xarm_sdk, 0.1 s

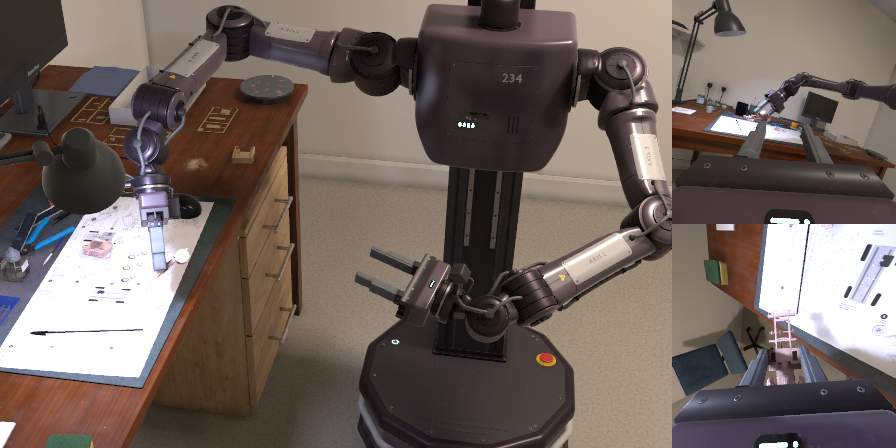R 492 -543 110, 57 23 -79, -71 -35 -61, 44. L 501 -170 160, -21 -95 23, -94 26 21, 51. Camera 1766 17 1064, -83 -16 -54, -19 98 0
right.set_servo_cartesian([491.7, -543.1, 109.5, -142.1, -2.1, -65.6])
right.set_gripper_position(342)
left.set_servo_cartesian([500.8, -169.5, 159.8, 42.6, -71.8, 33.2])
left.set_gripper_position(391)

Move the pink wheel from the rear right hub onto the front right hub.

right.set_servo_cartesian([489.0, -568.0, 102.1, -148.9, -5.6, -70.1])
right.set_gripper_position(270)
left.set_servo_cartesian([500.8, -169.6, 159.7, 42.6, -71.8, 33.2])
